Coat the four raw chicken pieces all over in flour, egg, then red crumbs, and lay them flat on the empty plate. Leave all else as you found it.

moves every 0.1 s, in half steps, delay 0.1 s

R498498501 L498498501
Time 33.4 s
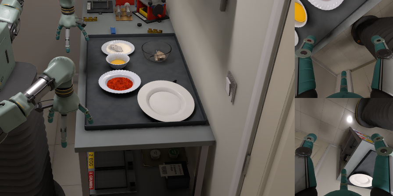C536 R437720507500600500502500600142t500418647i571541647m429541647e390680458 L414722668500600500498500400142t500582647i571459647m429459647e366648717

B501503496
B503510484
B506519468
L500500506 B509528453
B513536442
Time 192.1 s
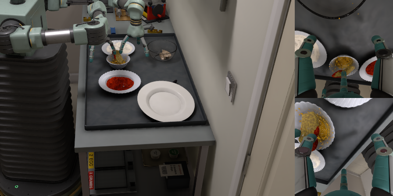C536 R444753698500600500401500488142t500418646i571541647m429541647e447689628 L492753710500600500576500434142t500582647i572459646m430460646e448704764

R502488430t500498500e502502432 L500488430e522502440
R503494415 L501494415
R503498408 L501496409m495498498
R502498406 L500496407
R500498407 L500496407
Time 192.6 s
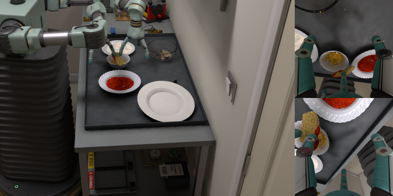C536 R445750685500600500401500488142t500419647i571541647m429541647e447688615 L492751697500600500575500434142t500582647i572459646m429459646e452703754

R500498407 L500496407m496498499
R500498407t500496498 L500498407
R502498406 L500498407m497498499
R502502406 L500502407
R503508408t500496498 L501506409
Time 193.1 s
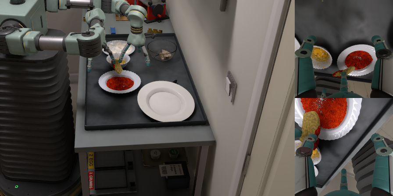C536 R445750667500600500401500488142t500419647i571541647m429541647e444688597 L493750679499600500576501435142t500582647i572459646m428459647e455702737

R502520417t500496498 L500518418
R500534437 L500534437
R499550458 L499550460m498499498
R499560479 L498560482
R500562494t500497499 L498564494
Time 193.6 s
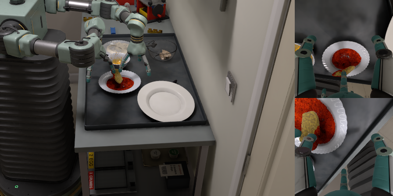C536 R446755652499600500401499488142t500418646i571541647m429541647e440690583 L493755663499600500576501434142t500582647i572459646m429459647e455704722

R498560501t500498500 L496562501499500498500
R499552503 L496554501m496498499
R501540502t500499500 L499540503
R503528503 L503526503m496498499
R510518505t500498499 L508518506
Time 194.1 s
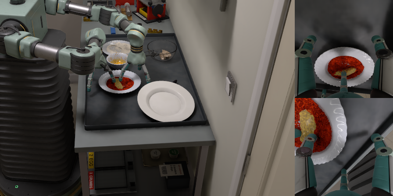C536 R446767651499600500401499488142t500419647i571541647m429541647e439698582 L494767663500600500575500434142t500582647i572459646m429459647e454711721

R513514506 L511516507
R513512506 L511512507
R508510506500500500500t500496498 L511508507m496498498
R501506502 L515504508
R496496499 L520502508
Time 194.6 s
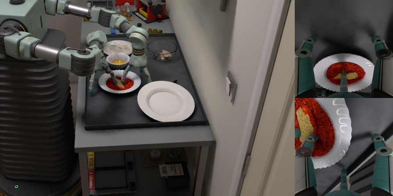C536 R448770652501600500401501488142t500420647i571541647m429541647e440700583 L496771663500600500575500434142t500582647i572459646m429459647e454713720

R491482497 L524498509
R489466497t500498500 L522496509m497498498
R487450498t500500501 L515496508
R489438497t500502501 L504496505m502501501
R489432499 L494498500m503502501
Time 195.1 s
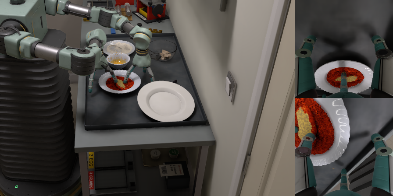C536 R447767651500600500401500488142t500416646i571541647m429541647e440698582 L501771665500600500576500434142t500582647i572459646m426457645e454712718

R491436499 L485498499m503502502
R491444499 L480498496m502501501
R491456499 L480498496
R494468500 L482498496
R496478501 L487492498
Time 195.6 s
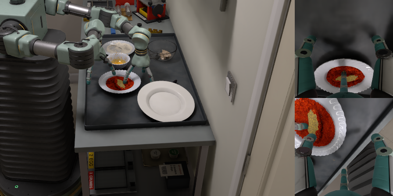C536 R446755651500600500401500488142t500418647i571541647m429541647e439690581 L499771664500600500575500434142t500583647i572459646m429459647e454713720

L496478501
L503458503
L508436506
L508422504
L506418504
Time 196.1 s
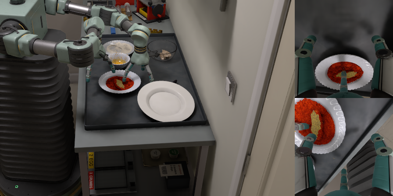C536 R445752651500600500401500488142t500418647i571541647m429541647e439688581 L498767664500600500576500434142t500583647i572459646m429459647e455710720

L503430503
L499454503
L499476503
hold
hold
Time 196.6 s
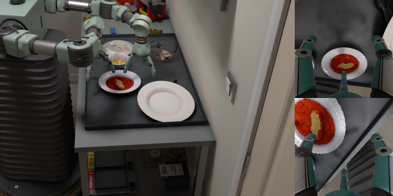C536 R445752651500600500401500488142t500418647i571541647m429541647e439688581 L499755665500600500575500434142t500583647i572459646m429459647e455701720

hold
hold
hold
hold
R497498503 L497498505
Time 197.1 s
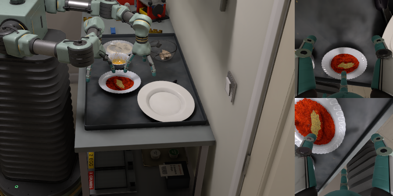C536 R445752651500600500401500488142t500418647i571541647m429541647e439688581 L500755665500600500576500434142t500583647i572459646m429459647e455701720

hold
hold
hold
hold
hold
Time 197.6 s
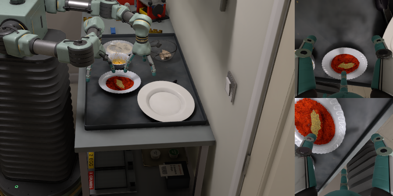C536 R445753651500600500401500488142t500418647i571541647m429541647e439688581 L500755665500600500576500434142t500583647i572459646m429459647e456701720

hold
hold
hold
hold
hold
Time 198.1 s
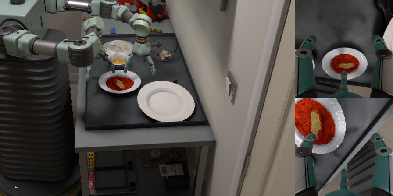C536 R445753651500600500401500488142t500418647i571541647m429541647e439688581 L500755665500600500576500434142t500583647i572459646m429459647e456701720

hold
hold
hold
hold
hold
